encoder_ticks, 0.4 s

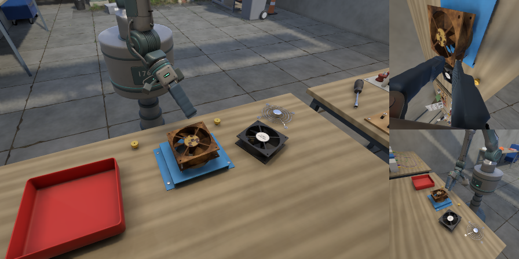R joints 6 39 132 -37 -40 -51, 577 37 115, 66 32 -68, -75 22 -62, 21. Torso joints 254. Camera 1027 -149 503, -67 30 -68, 40 92 1
2121,2493,3552,1621,1590,1468,21,254

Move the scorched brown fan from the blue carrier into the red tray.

2204,2534,3487,1330,1554,1798,21,254
